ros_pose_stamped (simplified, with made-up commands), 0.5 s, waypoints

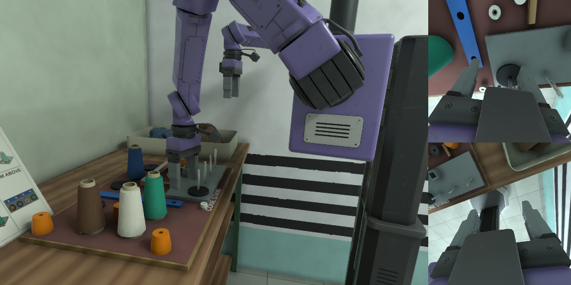R 390 -204 283, 0 0 -100, 0 -100 0, 76. L 397 148 67, 0 0 -100, -13 -99 0, 69. Base. Camera 61 762 341, 37 -90 -23, -92 -38 3
right_pose: {position: {x: 0.3901, y: -0.2040, z: 0.2831}, orientation: {x: 1.000, y: 0.001, z: -0.002, w: 0.000}}
right_gripper: {position: 0.0760}
left_pose: {position: {x: 0.3971, y: 0.1476, z: 0.0672}, orientation: {x: -0.998, y: 0.065, z: 0.000, w: 0.001}}
left_gripper: {position: 0.0693}
base: {forward: 0.0000, left: 0.0000, turn_left: 0.000}

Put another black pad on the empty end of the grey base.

right_pose: {position: {x: 0.5247, y: -0.0945, z: 0.1599}, orientation: {x: 1.000, y: 0.013, z: 0.000, w: 0.001}}
left_pose: {position: {x: 0.5623, y: 0.2812, z: 0.0728}, orientation: {x: -0.973, y: 0.229, z: 0.003, w: 0.001}}
